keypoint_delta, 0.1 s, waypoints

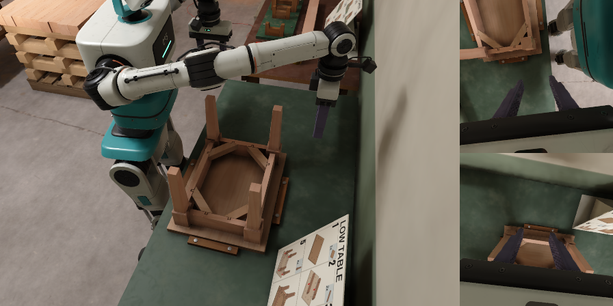R 229 652 704, 0 100 0, -26 0 -97, 59. L -74 663 1012, 1 100 -1, -96 1 27, 59. Base. Camera 1765, -2 73 68, 100 3 0

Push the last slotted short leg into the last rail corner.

R499500501502500500500500500 L503494520499499502499500502 B500500500
